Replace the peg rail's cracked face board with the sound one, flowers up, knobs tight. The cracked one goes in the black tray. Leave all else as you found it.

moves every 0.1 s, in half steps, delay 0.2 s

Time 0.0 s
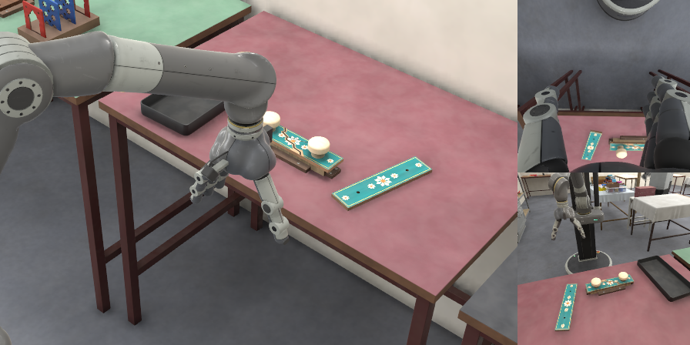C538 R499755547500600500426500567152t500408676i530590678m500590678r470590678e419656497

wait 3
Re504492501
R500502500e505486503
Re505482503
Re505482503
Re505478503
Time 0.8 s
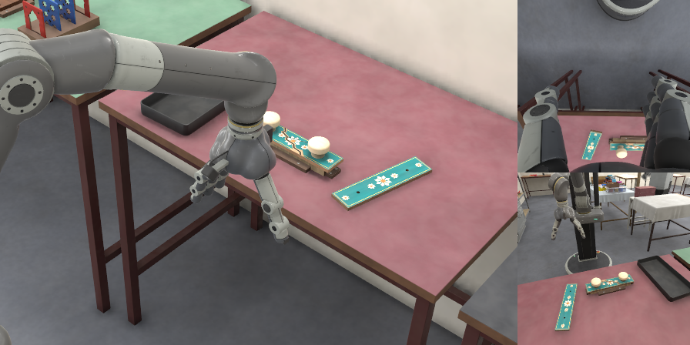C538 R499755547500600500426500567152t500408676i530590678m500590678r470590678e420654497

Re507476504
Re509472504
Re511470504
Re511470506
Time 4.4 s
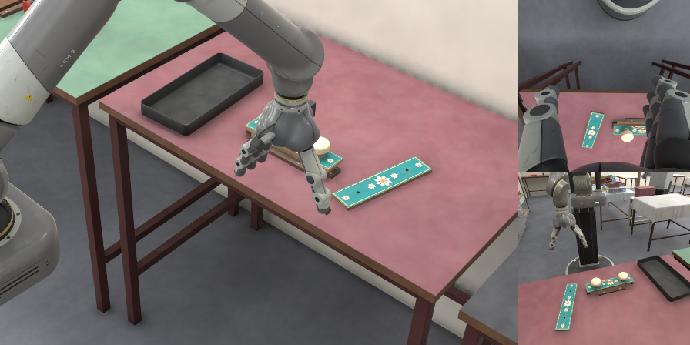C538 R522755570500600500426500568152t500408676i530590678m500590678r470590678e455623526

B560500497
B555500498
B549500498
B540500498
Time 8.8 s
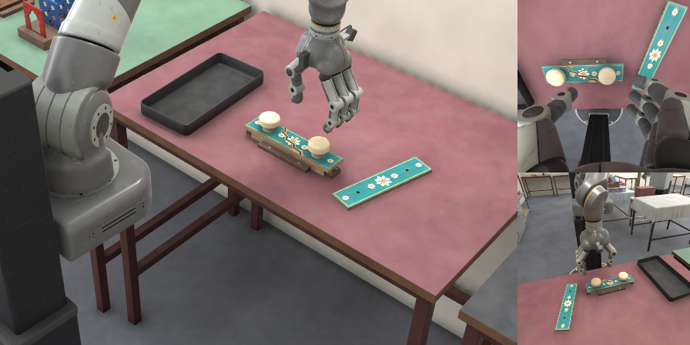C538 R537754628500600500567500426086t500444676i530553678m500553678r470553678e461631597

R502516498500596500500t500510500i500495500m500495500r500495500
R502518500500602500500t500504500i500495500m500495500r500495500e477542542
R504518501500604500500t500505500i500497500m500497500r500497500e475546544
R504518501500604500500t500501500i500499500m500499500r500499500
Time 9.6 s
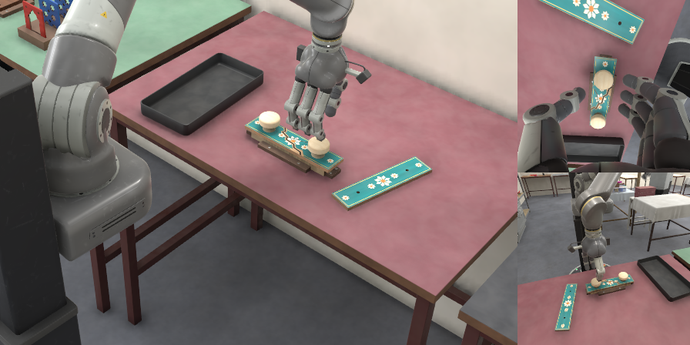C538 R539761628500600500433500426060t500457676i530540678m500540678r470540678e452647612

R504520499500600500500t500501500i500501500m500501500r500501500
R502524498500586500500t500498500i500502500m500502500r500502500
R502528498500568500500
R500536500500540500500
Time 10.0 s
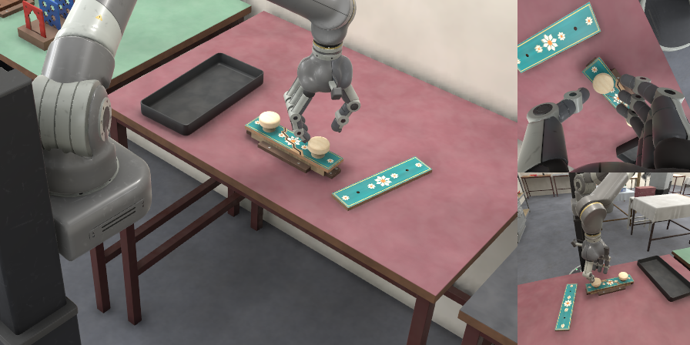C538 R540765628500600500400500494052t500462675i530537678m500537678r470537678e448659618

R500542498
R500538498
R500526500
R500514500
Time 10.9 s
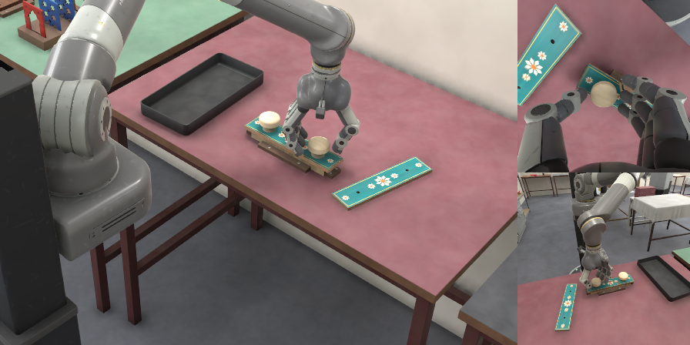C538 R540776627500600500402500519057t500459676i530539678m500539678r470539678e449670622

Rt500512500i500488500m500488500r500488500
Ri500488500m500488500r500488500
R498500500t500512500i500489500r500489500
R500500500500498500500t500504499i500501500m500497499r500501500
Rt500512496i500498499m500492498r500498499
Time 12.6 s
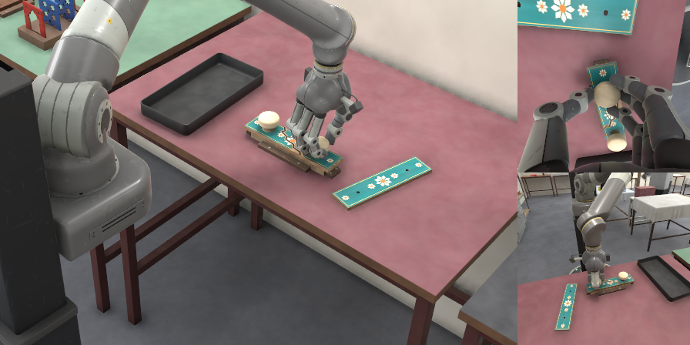C538 R540776628500600500426500433041t500473675i530518676m500537679r470517675e455659617

R498500500502388500500
R496500497500388500500
R496500497502388500500
R496500499502388500500e529470467
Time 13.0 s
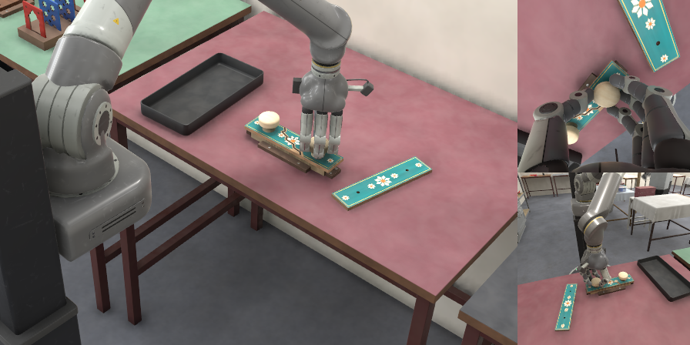C538 R540776629500600500504500400041t500472675i530518675m500536679r470517675e461650610

R496500497502388502500
R496500497502388502500
R499500496502388502500
R499500494502388502500
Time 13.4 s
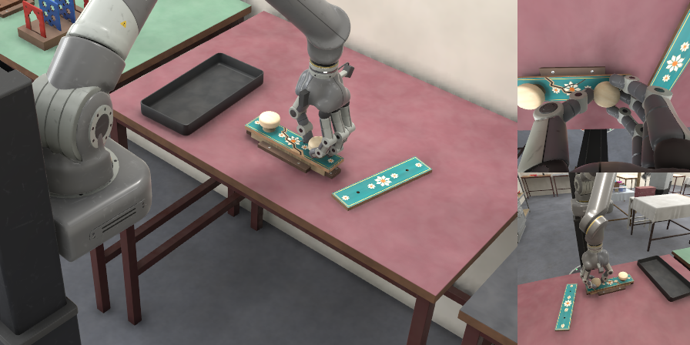C538 R539776628501600499579499439041t500472675i530518675m500536679r470517675e467644603

R499500494502390502500
R501500496500390502500
R501500496500388502500
R501500496500388502500
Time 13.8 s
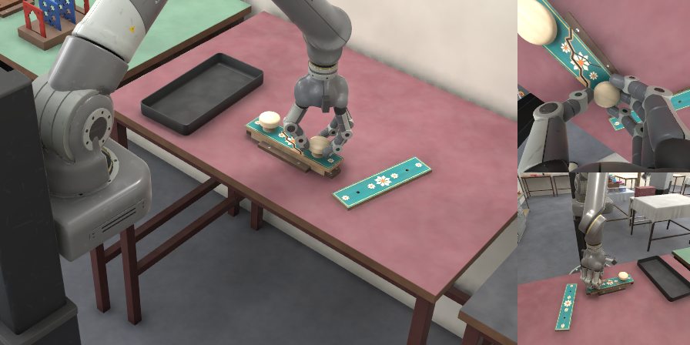C538 R539776627501600500598499521041t500472675i530518675m500536679r470517675e475638595

R503500496500388502500
R503500496500388502500
R504502499500388502500e530502472
R504502501498388502500
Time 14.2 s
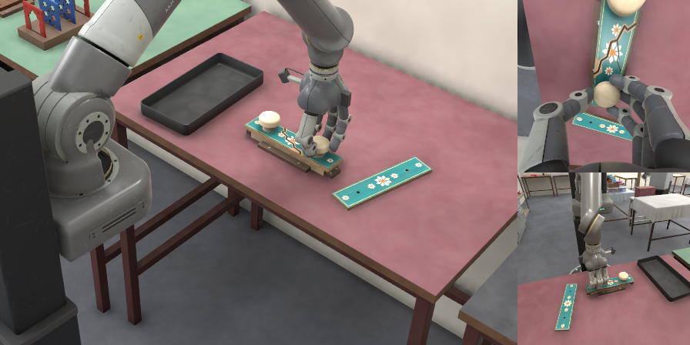C538 R539776626501600500548499588041t500472675i530518675m500536679r470517675e483636586

R504500501498388500500
R504502501500388500500t500519493r500497498
R502502502500388500500
R501500504498388500500
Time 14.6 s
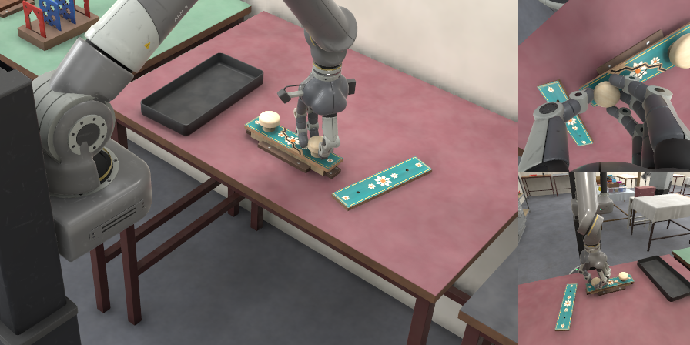C538 R540776626500600500464500593041t500472675i530517675m500536679r470517675e489636579

R501500504498388500500
R501500504498388498500m500473493r500499500
R501500504500388498500
R499500504500392498500
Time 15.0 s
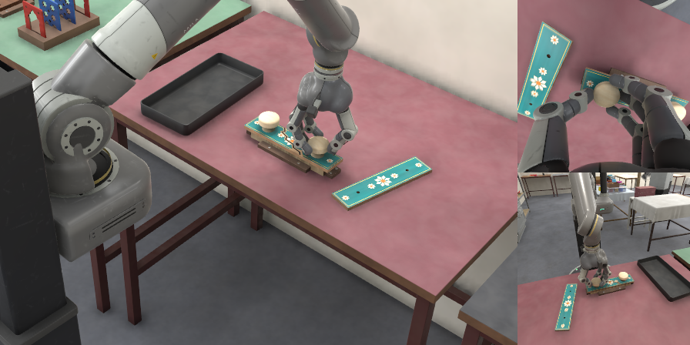C538 R541776627499600500405499532041t500472675i530517675m500536679r470516674e496638572

R499500504500408498500
R499502504500432500500
R500502502500464500500
hold
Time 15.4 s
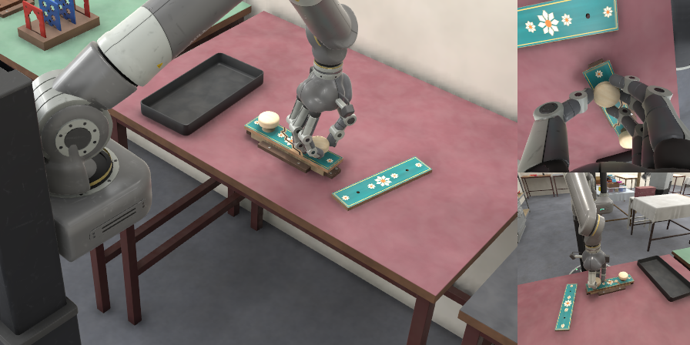C538 R541776628500600500411500454041t500472675i530517675m500536679r470516675e501640566

R500500500500498498500
hold
Rt500515495i500499499m500480495
Rt500505499i500499500m500493499r500499500
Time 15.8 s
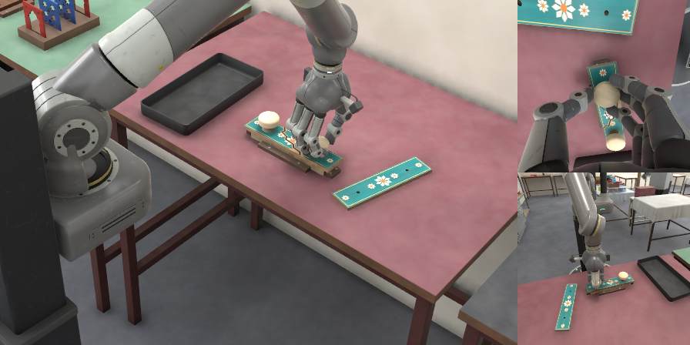C538 R541776628500600500420500440041t500472675i530517675m500536679r470516675e502641566

R498502498500502500500t500499500i500501500m500501500r500501500
Rt500498500i500502500m500502500r500502500
R496502497500502500500t500497500i500504500m500503500r500504500
R496500497500504500500t500496500i500505500m500504500r500505500
R496500497500506500500t500490500i500517502m500507500r500517502
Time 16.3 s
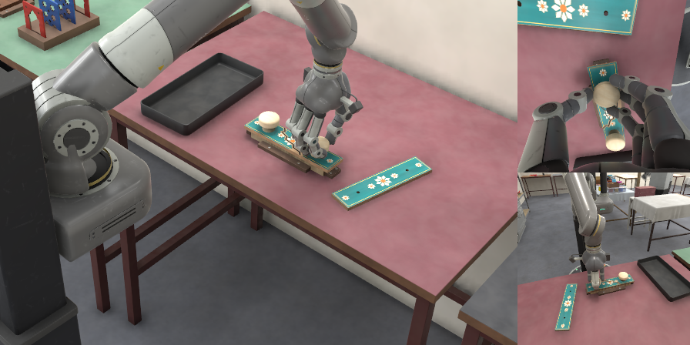C538 R540776628500600500420500440045t500470676i530518675m500538679r470517675e502641566

R496500497500512500500t500489500i500516502m500503499r500516503
R498500500500522500500i500513502m500499499r500514502
R500498500500542500500t500497500i500506501m500495499r500507501
R500498500500562498500t500501500
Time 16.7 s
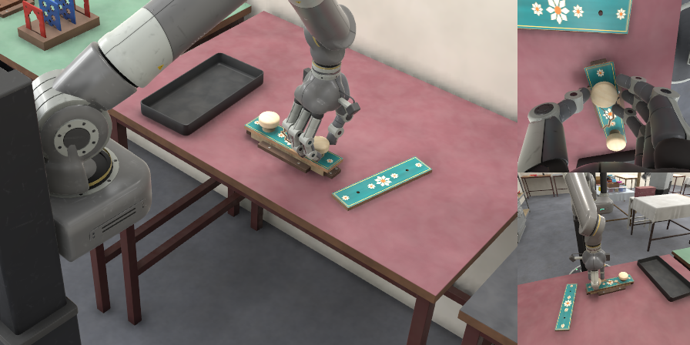C538 R540776627500600500416500445058t500462676i530531677m500543679r470530677e501640566

R500500500500586498500r500502501
R498500502500604500500i500501500e473490533
R500500502500610500500
R500498500500612500500
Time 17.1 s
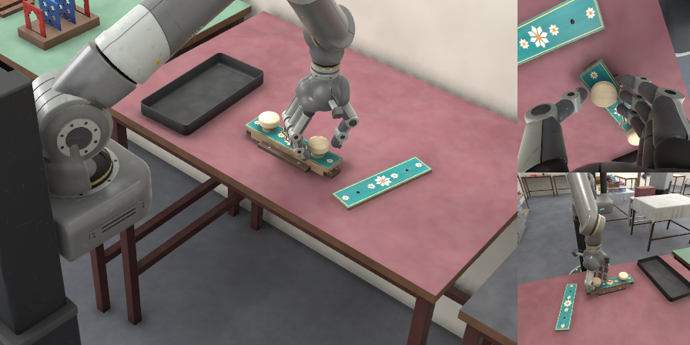C538 R540776627500600500401500489057t500459676i530537678m500539678r470537678e498638569

R500498500500612500500
R502500500500610500500
R502500500500610500500
R500500500500612500500
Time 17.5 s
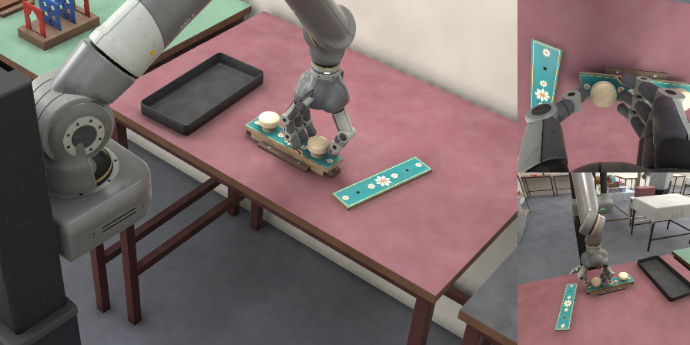C538 R540776628500600500427500569056t500460676i530538678m500539678r470538678e492637576

R500500500500612500500
R500500498500612500500
R500500498500610500500e468504538
R500500498500610500500
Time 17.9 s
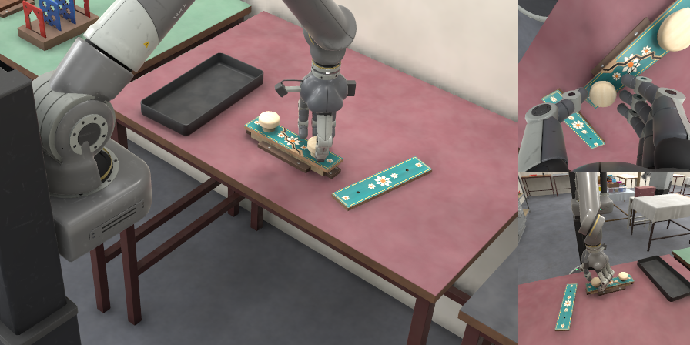C538 R540776628500600500505500600056t500460676i530538678m500539678r470538678e486637583

R500500500500612500500
R500500500500612500500
R500500500500610500500
R500500500500612500500
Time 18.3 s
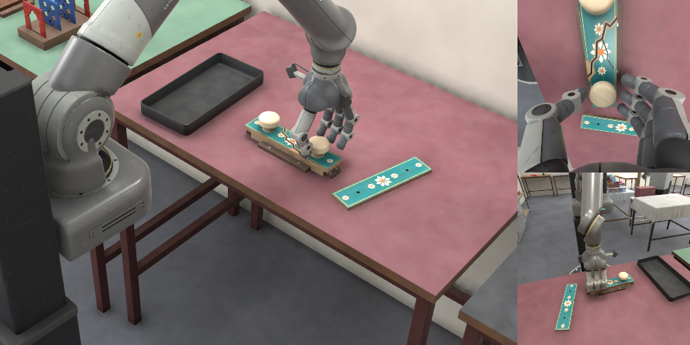C538 R540776627500600500580500560056t500460676i530538678m500539678r470538678e479638591

R500500498500612500500
R500500498500610500500
R498500500498610500500
R498500500498610500500
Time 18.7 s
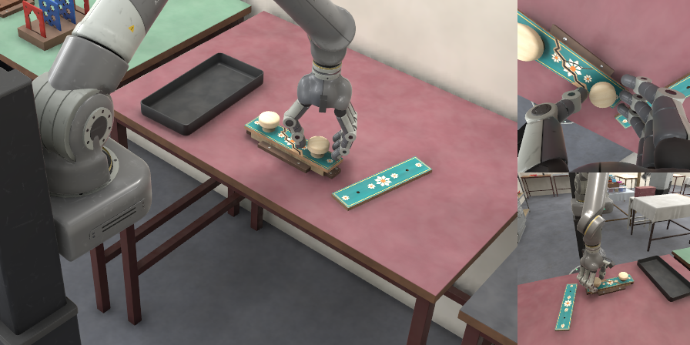C538 R540776627500600500598500478056t500460676i530538678m500539678r470538678e473641598

R498500500500612500500
R500500500500612498500
R500500500500612498500e461536539
R498500500500610500500
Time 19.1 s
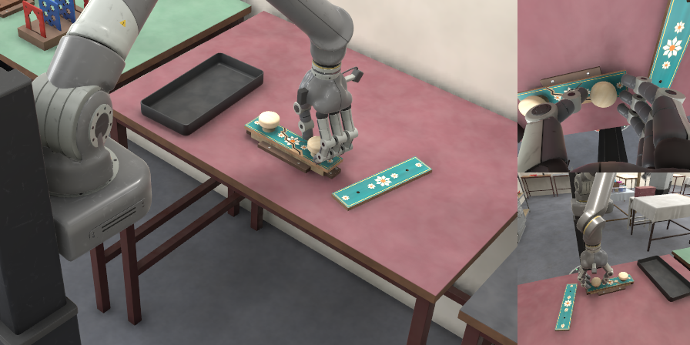C538 R540776627500600500547500411056t500460676i530538678m500539678r470538678e465646606

R498500500500610500500
R500500500500612500500
R500502500500612500500
R500502502500610500500
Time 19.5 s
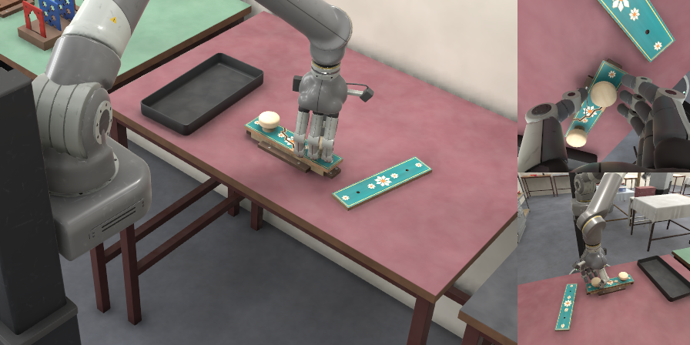C538 R540776627500600500463500407056t500460676i530538678m500539678r470538678e457653614

R500500500500608500500
R500500500500606500500
R500500500500590500500
R500500500500568500500
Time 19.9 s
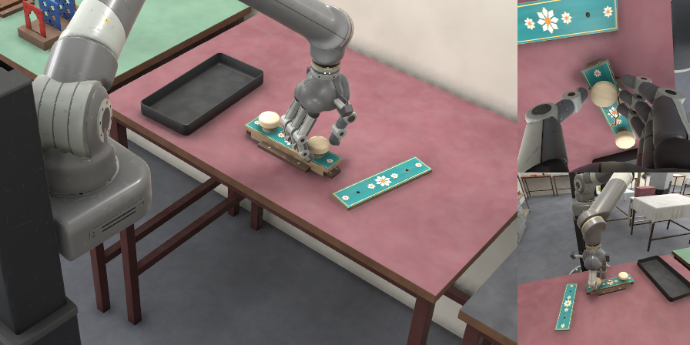C538 R540776627500600500405500468056t500460676i530538678m500539678r470538678e451663619

R500500500500538500500
R500500500500512500500
hold
hold
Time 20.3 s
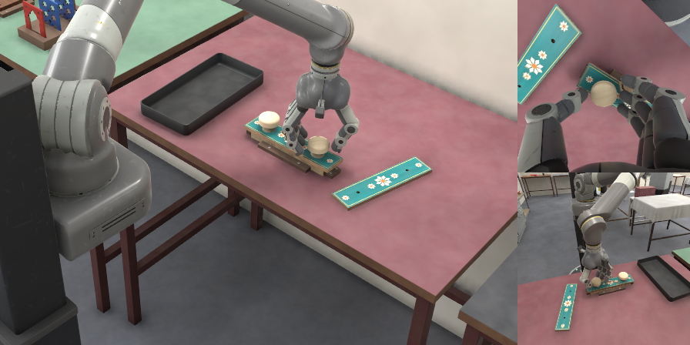C538 R540776628500600500402500520056t500460676i530538678m500539678r470538678e448669622

hold
Rt500503500i500497500m500497500r500496500
Rt500505500i500495500m500490500r500495500
R502500498500498500500m500495500r500495500
R502500498500496500500t500505500i500495500m500495500r500495500
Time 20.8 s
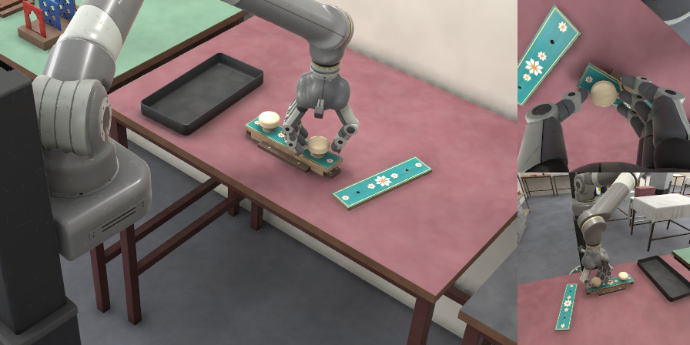C538 R539776628500600500402500520053t500461676i530537678m500537678r470536678e448669622

R502500498500492500500t500505500i500495500m500501500r500495500
R502500498500486500500t500505500
R502500500500466500500t500504499i500499500m500497499r500498499
R502500502500442500500t500511497i500496499m500490498r500495498
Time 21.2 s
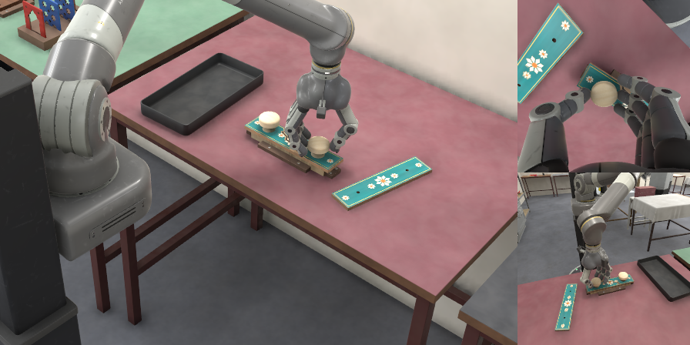C538 R540776627500600500401500514045t500466676i530530678m500534678r470530678e449669622

R500500502500418500500t500519494i500492498m500486497r500491497e517472487
R500498500500402500500t500517494
R500498500500392500500t500517495i500493498m500484497r500493499
R498500502500388500500t500512496i500497499m500485497r500497500
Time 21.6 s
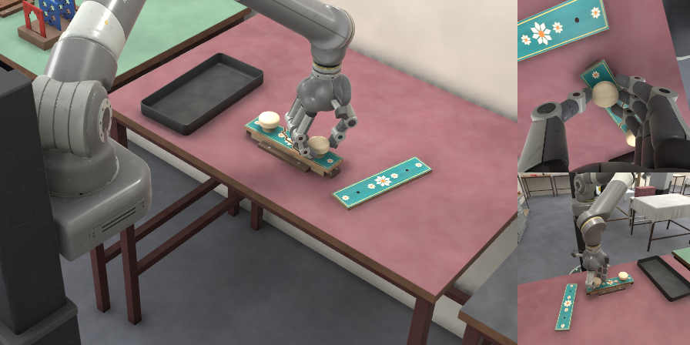C538 R540776628500600500406500465042t500470675i530525677m500535678r470524676e451664620

R498500500500388500500t500509498i500499500m500485497r500500501
R498500500500388500500t500506499i500501501m500486498r500502501
R500500498500386500500t500504500i500503501m500487498r500503501
R500500498500386500500t500503500i500504501m500489498r500504501
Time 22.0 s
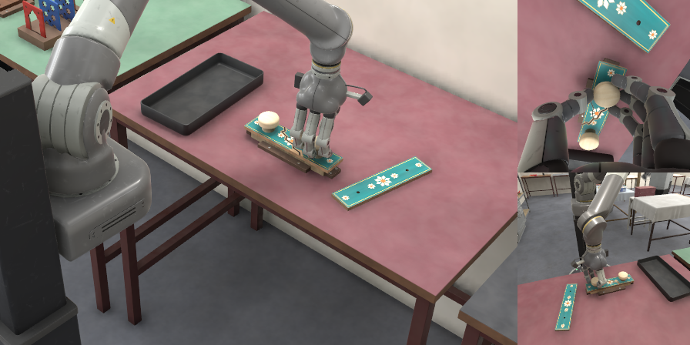C538 R540776628500600500465500406042t500471674i530521676m500536679r470520676e457655614

R500500498500388500500t500503499i500504501r500504501
R498500498500388500500t500503499i500503501m500492498
R500500498502388500500i500502501r500502501
R500500500502388502500m500490498r500501500
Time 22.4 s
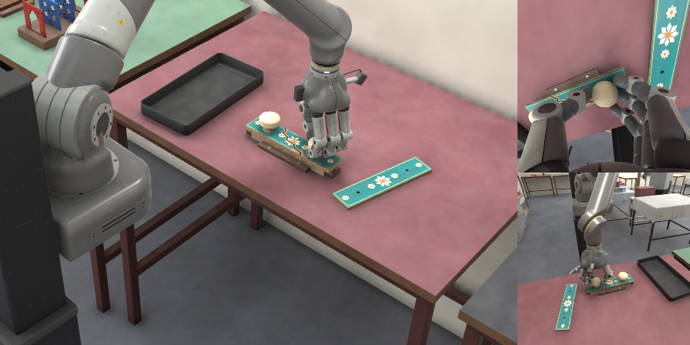C538 R539776628500600500550499414043t500468676i530525677m500534679r470524677e464646607

R500500500500388502500t500506499
R500500500500388500500i500499499
R498500500500388500500r500499500e529484469
R498500498500388500500i500499500
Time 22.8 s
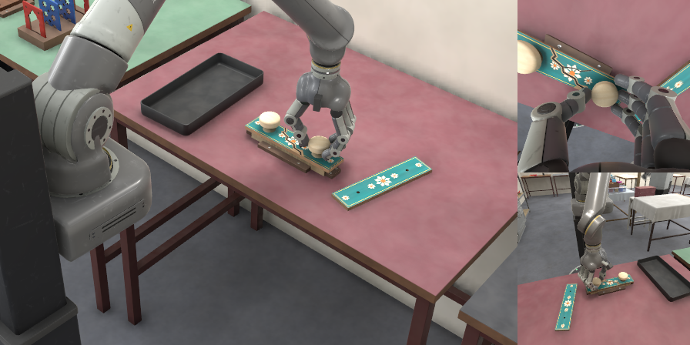C538 R540776627500600500598500483043t500468676i530526678m500534678r470525677e472641599

R500500498500386502500m500490498
R500500498500386502500m500491498
R500500498500388500500
R500500500500388500500t500504499i500501500m500492499r500501500
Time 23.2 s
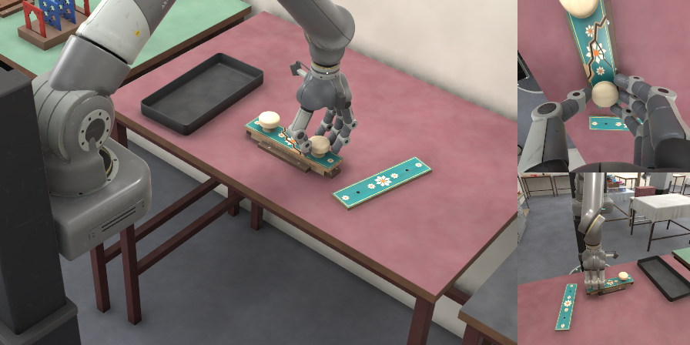C538 R540776627500600500576500565043t500468676i530525677m500534679r470524677e479637591

R500502500500388502500
R502502500500388502500
R500500500500388502500t500504499i500501500r500501500e526502471
R500502500500388500500m500491498
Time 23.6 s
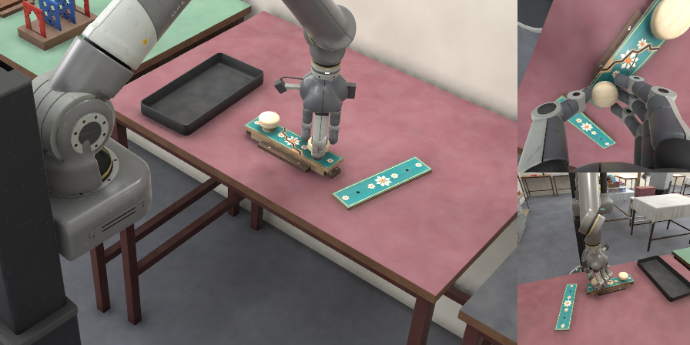C538 R540776627500600500499500600043t500468676i530526677m500534679r470525677e486636583

R502502500500388500500
R502500500500388502500t500506499r500499500
R502502500500386502500t500507498i500499500m500491498
R500502500500388500500
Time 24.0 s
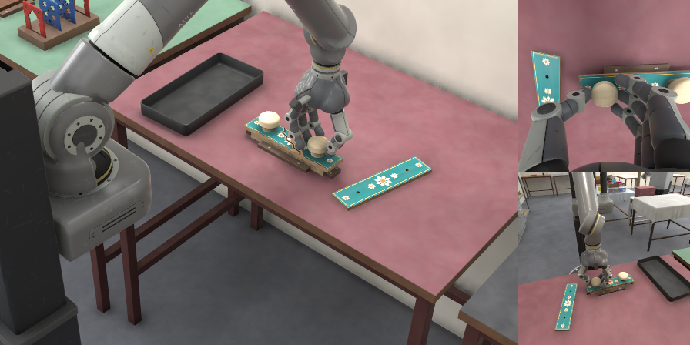C538 R540776627500600500423500564043t500467676i530527677m500533679r470526677e492637576

R500500500502390500500
R500500500502392500500t500506499
R500502502500408500500
R500500502500428500500
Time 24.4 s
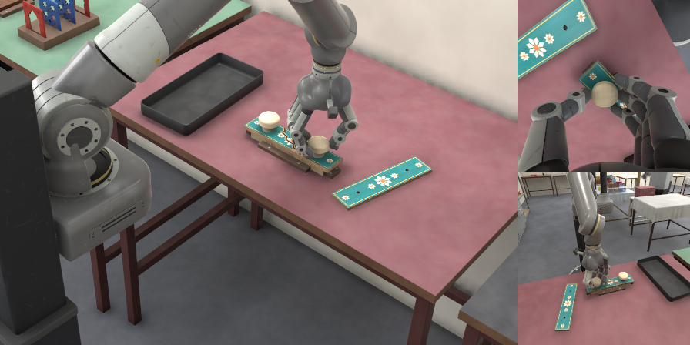C538 R540776628500600500401500483043t500468676i530526677m500534679r470525677e498638569

R500500500500458500500
R500502500500486500500t500505499m500492498r500501500
Ri500501500
hold
